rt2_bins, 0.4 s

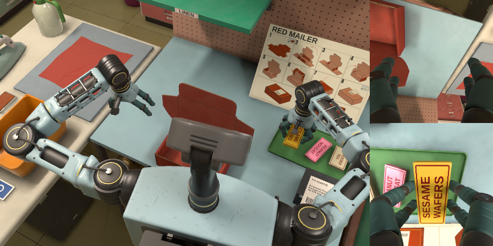R 549 -213 893, 0 0 -100, 20 98 0, 47, tips 19 -30 130, 19 33 131, -19 32 131, -19 -31 131. L 414 338 1050, 26 0 -97, -1 100 0, 112, tips 19 66 131, 19 -67 131, -19 -66 131, -19 66 131. Base. Camera -317 -89 2011, 58 19 -79, 28 -96 -3

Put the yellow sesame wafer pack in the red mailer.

0 117 130 141 128 128 128 183 128 128 128 128 128 128 128 128 128 128 128 128 128 128 128 128 128 128 0 128 128 128 128 128 128 128 128 128 128 128 128 128 128 128
